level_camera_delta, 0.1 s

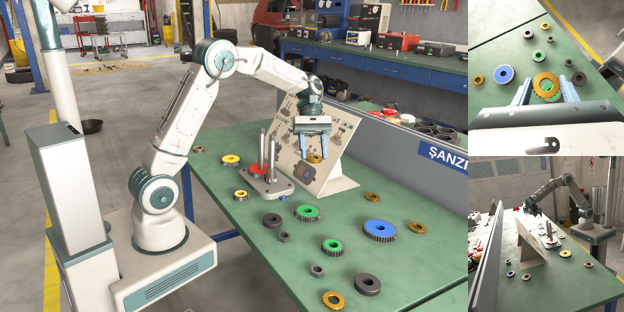R 228 443 927, -2 71 -70, -100 0 2, 50. Base. Camera 644, -1 43 90, 100 2 0

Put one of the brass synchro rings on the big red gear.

R472484545500493500489
